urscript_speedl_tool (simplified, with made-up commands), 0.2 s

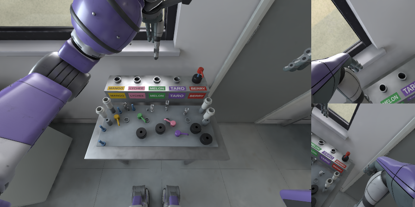R 349 176 179, 0 100 0, -1 0 100, 96, tips 15 -12 123, 21 106 124, 4 106 125, -13 107 122. L 2 213 408, 0 100 0, 0 0 -100, 96, tips 15 12 123, 21 -106 124, 4 -106 125, -13 -107 122. Base. Head 0 55. Camera 546, 0 82 57, 100 0 0

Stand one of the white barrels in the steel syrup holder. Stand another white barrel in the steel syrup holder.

right: speedl(in_tool([0.014, 0.020, 0.028, 0.00, 0.00, -0.14]), a=5)
right: rq_move(0)
right: set_thumb([0.000, 0.000, 0.000])
right: set_index([0.000, 0.000, 0.000])
right: set_middle([0.000, 0.000, 0.000])
right: set_ring([0.000, 0.000, 0.000])
left: speedl(in_tool([-0.076, 0.038, 0.016, 0.00, 0.00, 0.10]), a=5)
left: rq_move(0)
left: set_thumb([0.000, 0.000, 0.000])
left: set_index([0.000, 0.000, 0.000])
left: set_middle([0.000, 0.000, 0.000])
left: set_ring([0.000, 0.000, 0.000])
set_base([0.000, 0.000, 0.00])
set_head([0.00, 0.00])
